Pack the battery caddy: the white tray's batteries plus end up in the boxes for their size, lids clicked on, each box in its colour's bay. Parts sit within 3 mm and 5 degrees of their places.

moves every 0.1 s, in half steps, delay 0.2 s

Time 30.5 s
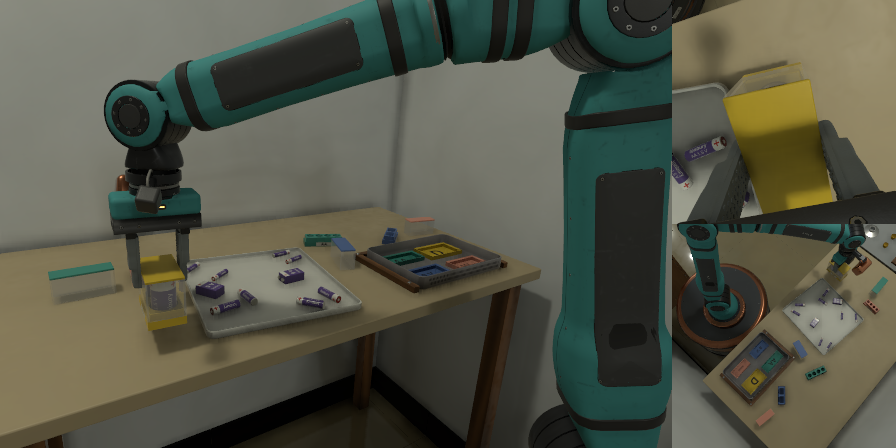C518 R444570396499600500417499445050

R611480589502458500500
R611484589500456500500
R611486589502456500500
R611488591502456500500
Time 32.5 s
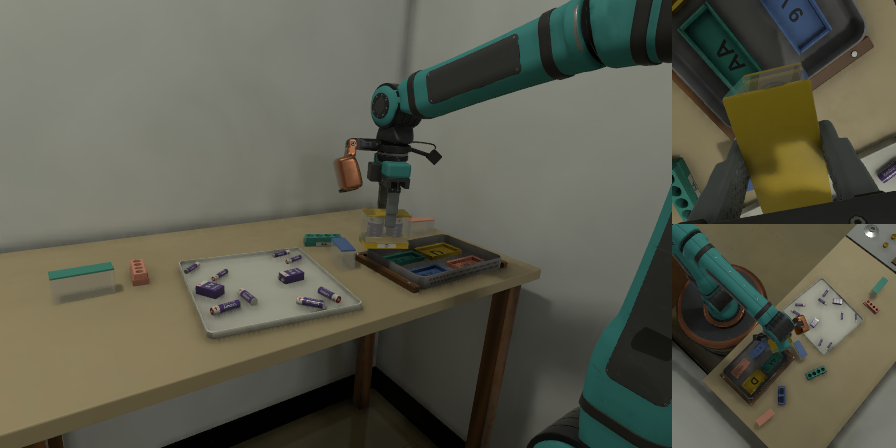C518 R531566468499600499521499402050

R610514592501458498500
R607516590501464498500
R599520582501472498500
R586526570501480498500
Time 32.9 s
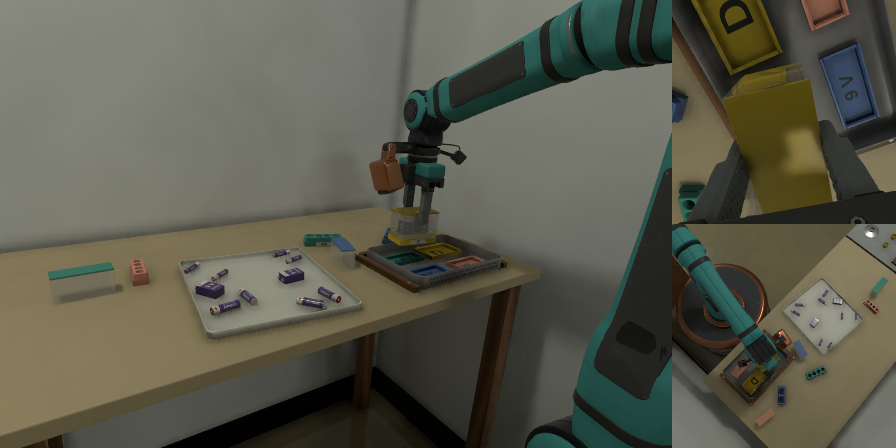C518 R548568483499600500544500410050

R566528553501488498500
R545528535
R525520521
R512510509500498500500
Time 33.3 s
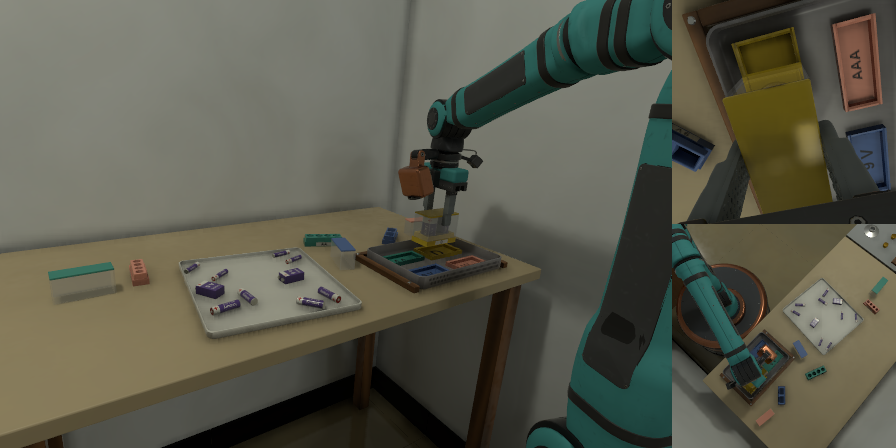C518 R563572495499600500556500417050

hold
hold
hold
hold
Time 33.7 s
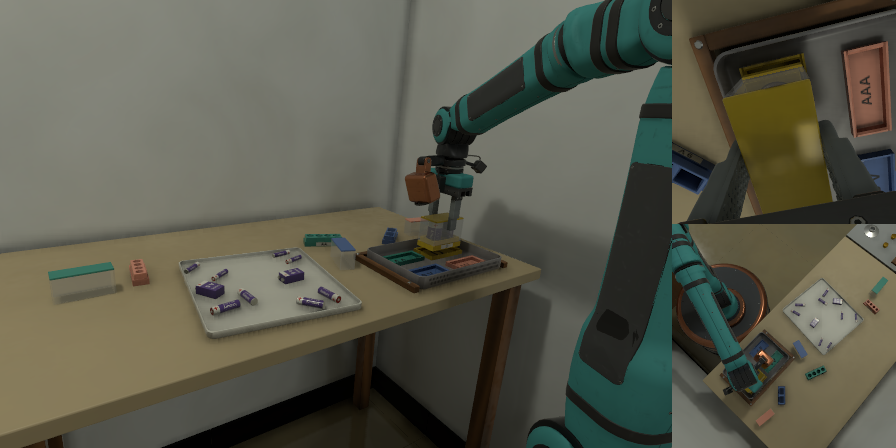C518 R566575498500600500557500418050

hold
R500498498
R498498499
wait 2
R500496498
hold
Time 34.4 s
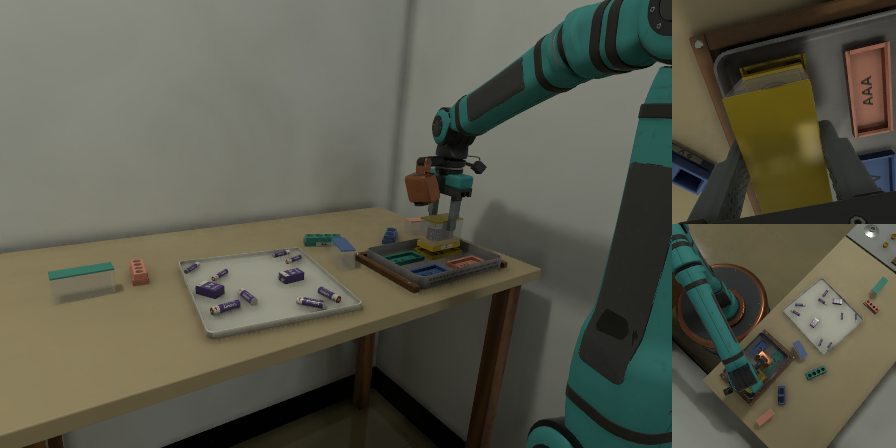C518 R566576498500600500557500418050

hold
R500502498
R501508498
R501514498
R501516498
R500516498
R500514498
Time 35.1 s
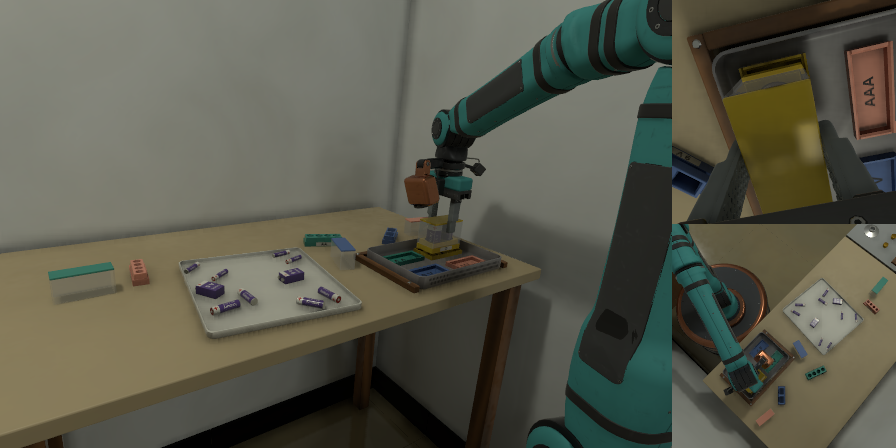C518 R566577498500600500557500418050

R500508498
R500504498
hold
hold
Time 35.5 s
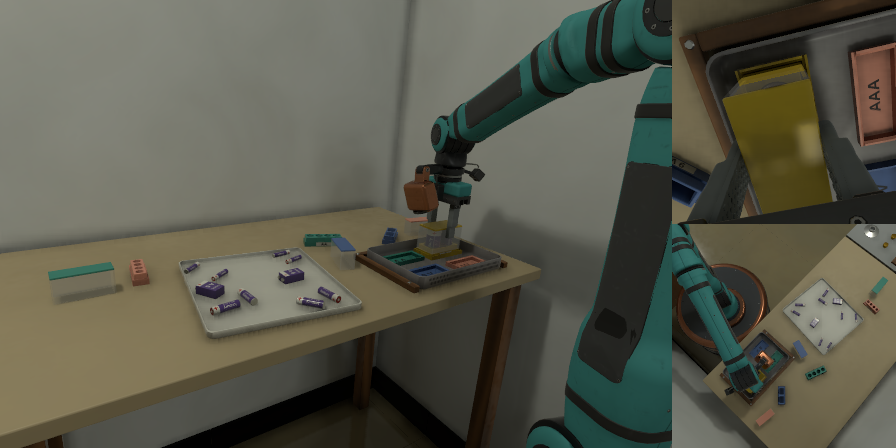C518 R566580498500600500557500418050

R500502500500500500511
hold
hold
hold
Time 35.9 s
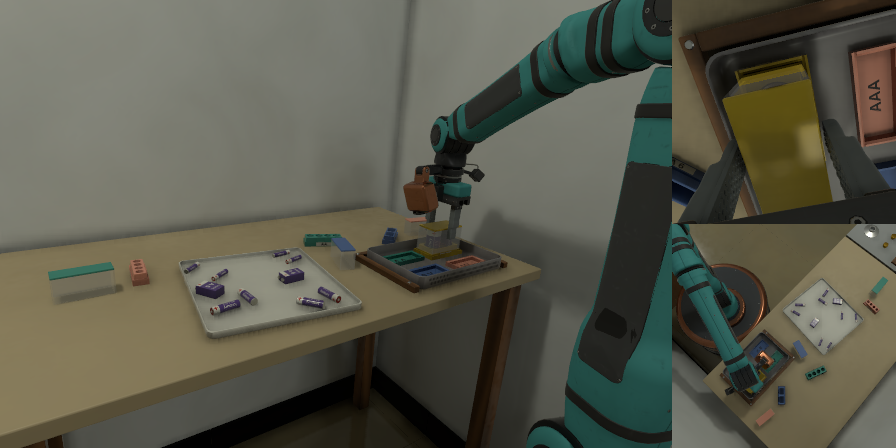C518 R566581498500600500557500418061

R501496498
R501486498
R499472496
R489450490
R475436479499496502500
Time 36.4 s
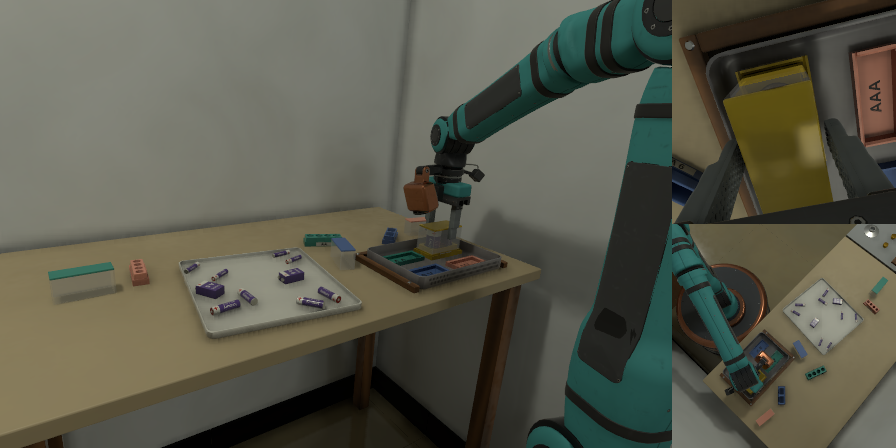C518 R566580498500600500557500418061

R448440461496486507500
R423452444492474510500
R411468436489464513500
R409478435485460516462
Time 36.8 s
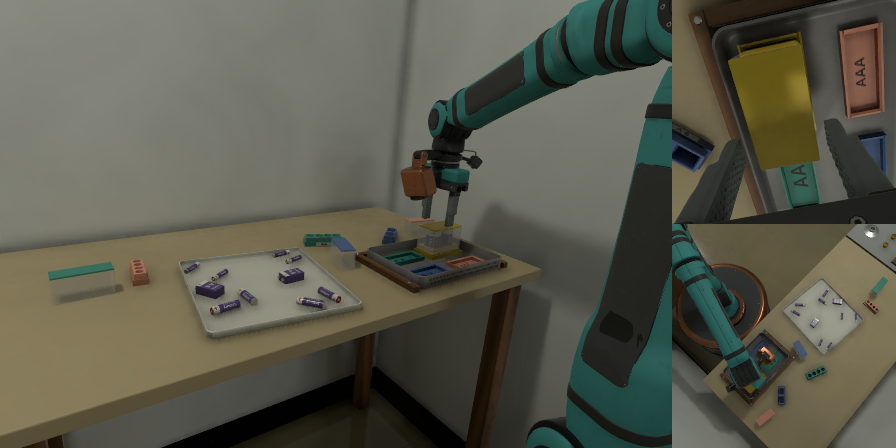C518 R561571494498600499560500420061

R411486436483458516500
R414492438481456517500
R413494436479456515500
R414498438479456515500
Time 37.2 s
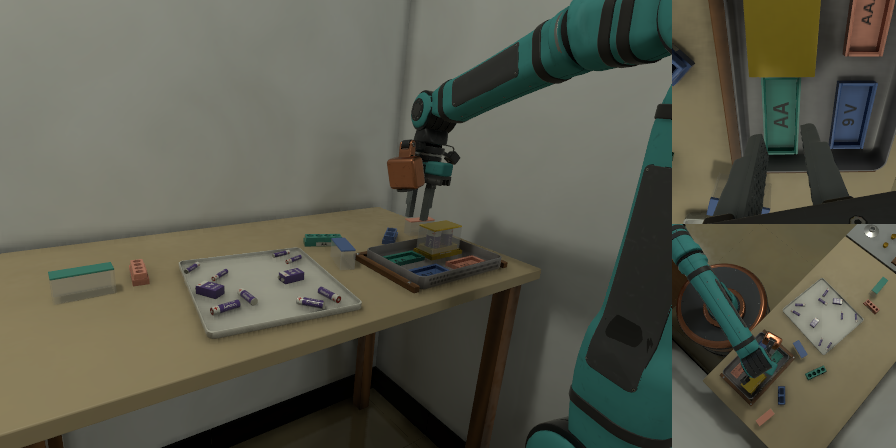C518 R546568484492599490576500435023

R412498438478456513500
R413500436478456511500
R413500436478456509500
R413502436478456509500
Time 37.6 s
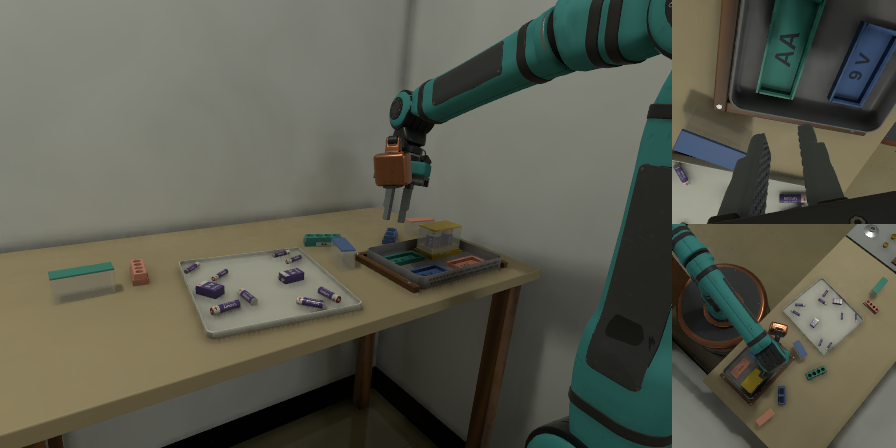C518 R532567474489596476590500456023

R414504438477456507500
R414504438475456506500
R414506438474456504500
R414508438476456503500
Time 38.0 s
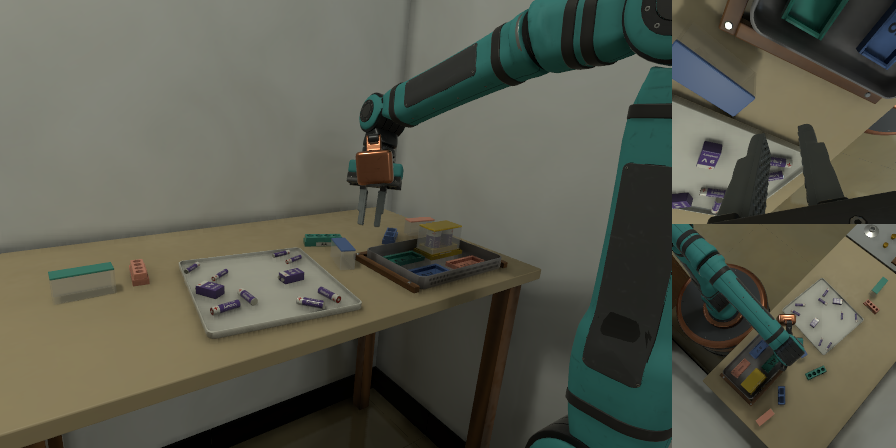C518 R518568464492592462598500480023

R413508436476456502500
R415508435475456500500
R414510438475456498500
R414510438475456498500
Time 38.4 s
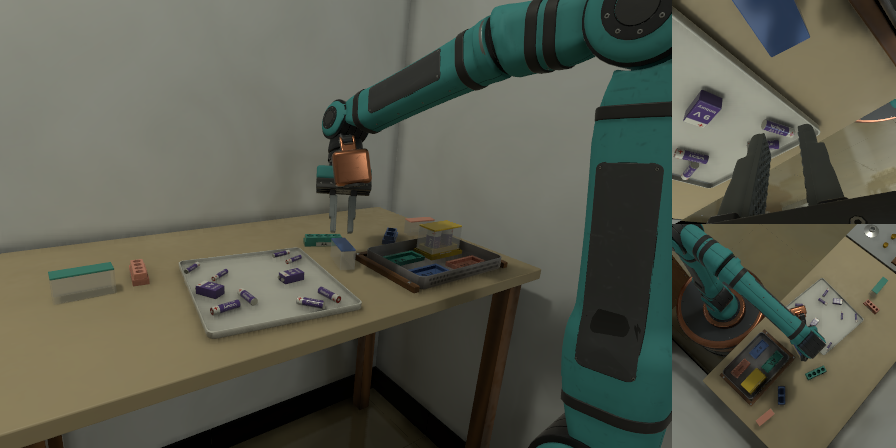C518 R504569454503586450600500505023

R414512438476456495500
R416512437476456495500
R416514437478456493500
R426514445480462492500
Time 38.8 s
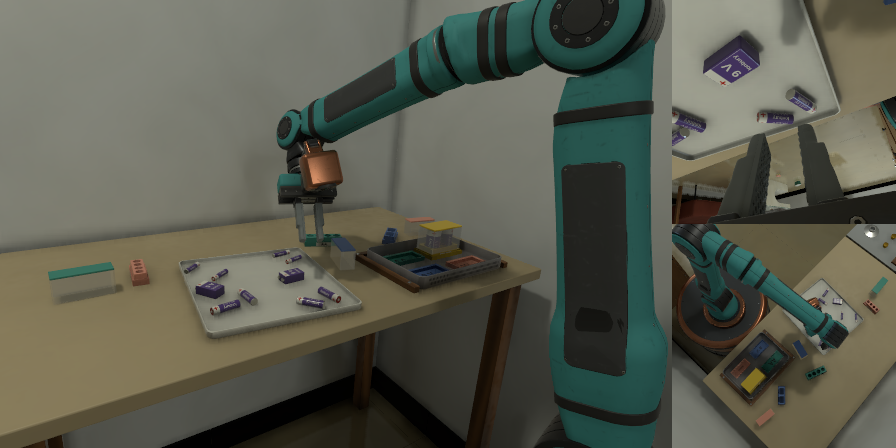C518 R489571444518579441596500530023

R450510462487474495500
R477504481
hold
hold
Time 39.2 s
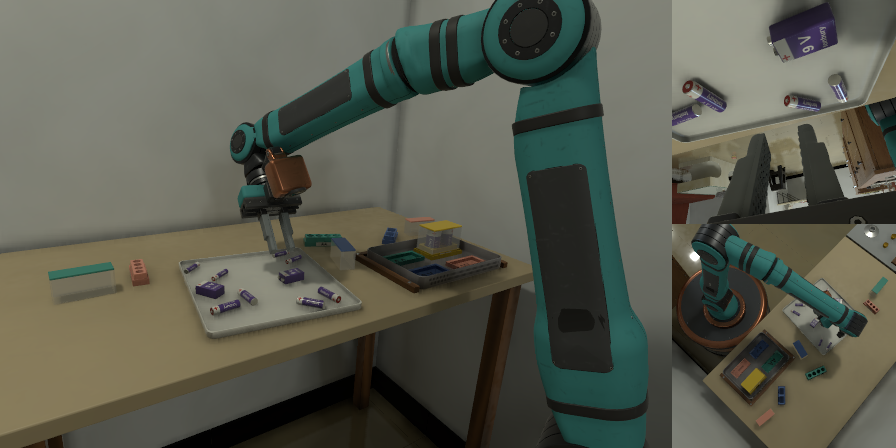C518 R478573436534572439588500548023

R500498500500500500500
hold
R503492497
R509484496505498503500
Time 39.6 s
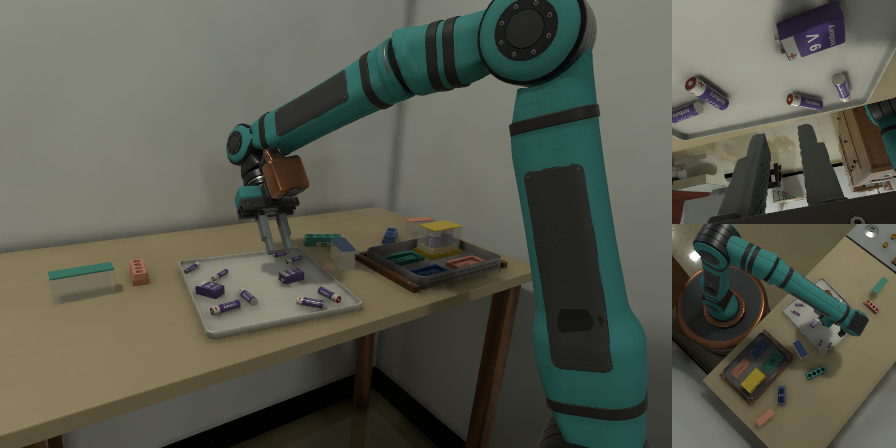C518 R478573436534571439587500549023

R517480494510498506500
R523480493519496510500
R530484489526494516500
R536488486534490521500
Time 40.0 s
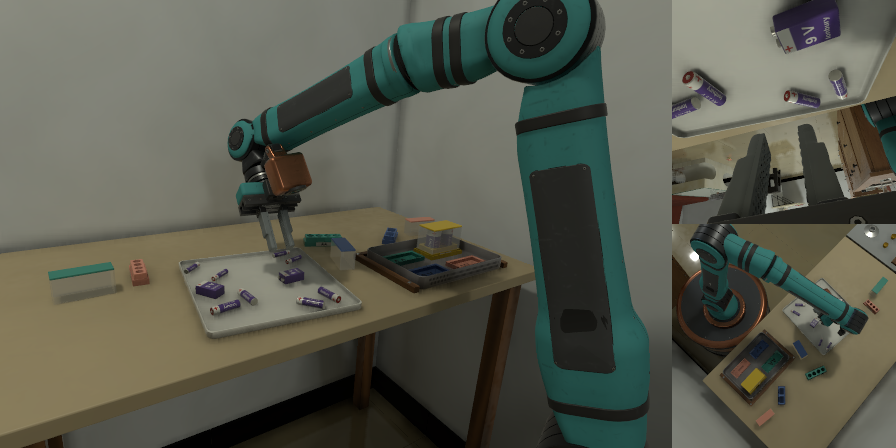C518 R479571435533575442587500550023

R542494484538490524500
R542498486541488525500
R544502486541490527500
R544504486541488527500
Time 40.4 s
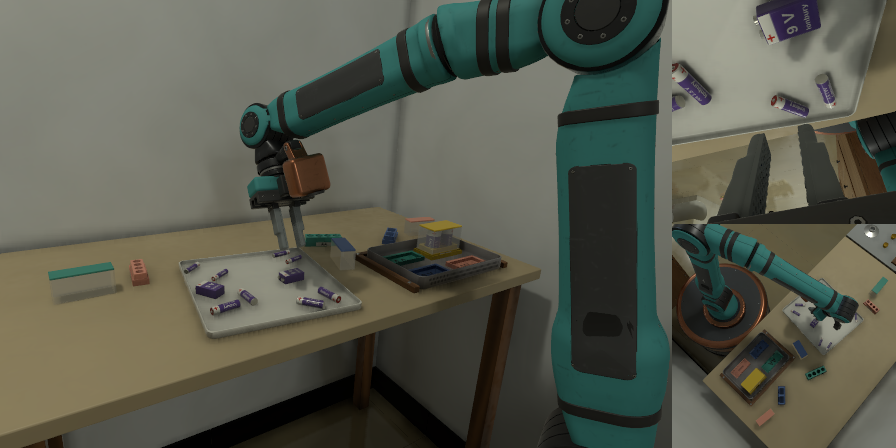C518 R484570433527586458584500554023

R542508486542490529500
R542510486542488529500
R540514487540490530500
R540516485540488530500
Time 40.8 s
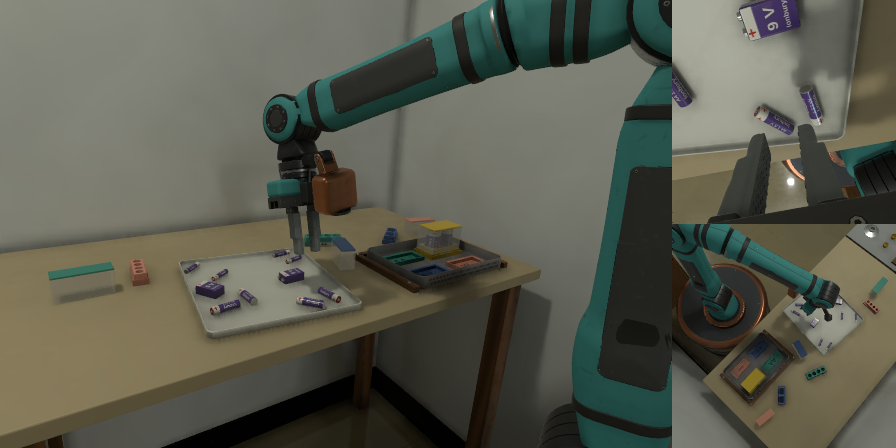C518 R491572431514597480581500559023

R538518487538490532500
R538520487538488532500
R534522488538488532500
R530526487536488533500
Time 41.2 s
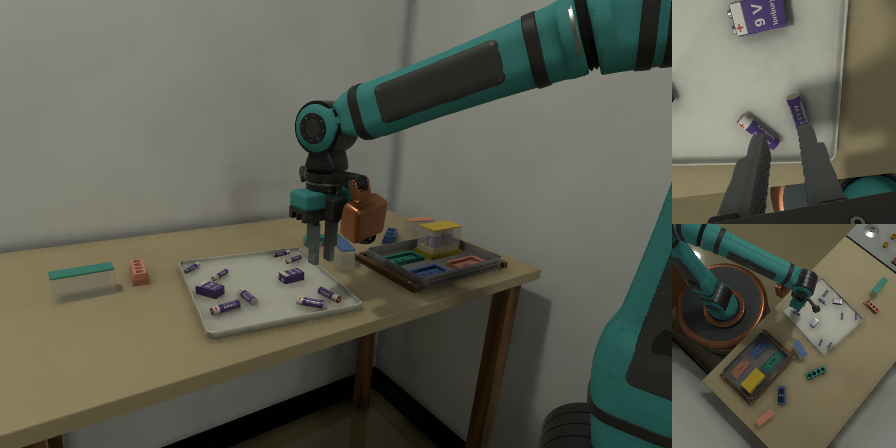C518 R498575429495600505576500565023

R526528490534490531500
R521530491529492528500
R515528492523494521500
R511528495516496515500
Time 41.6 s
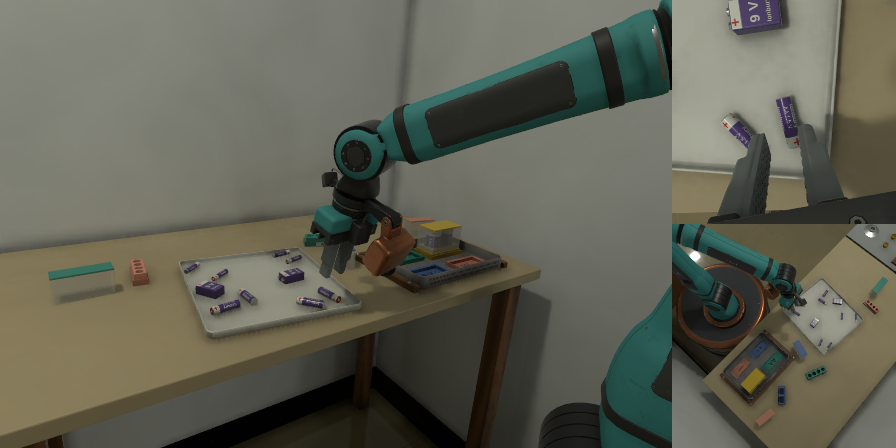C518 R502580427479595522573500569023

R507522496509498510500
hold
hold
hold
